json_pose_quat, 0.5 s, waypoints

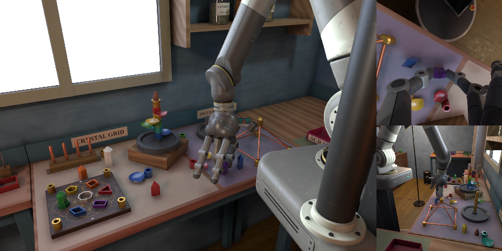R 382 147 37, -16 0 -99, -63 77 10, 21, tips 0 -23 175, 30 114 166, 0 22 177, -30 114 166. Camera -316 446 519, 88 -23 -42, -25 -97 -1
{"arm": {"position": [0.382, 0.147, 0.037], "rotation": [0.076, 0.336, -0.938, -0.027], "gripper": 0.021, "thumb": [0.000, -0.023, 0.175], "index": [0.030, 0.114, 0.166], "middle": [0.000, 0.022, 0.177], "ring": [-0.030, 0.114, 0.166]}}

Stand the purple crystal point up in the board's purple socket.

{"arm": {"position": [0.375, 0.187, 0.078], "rotation": [0.073, 0.288, -0.954, -0.031], "gripper": 0.007, "thumb": [0.000, -0.015, 0.174], "index": [0.030, 0.102, 0.174], "middle": [0.000, 0.011, 0.175], "ring": [-0.030, 0.102, 0.174]}}
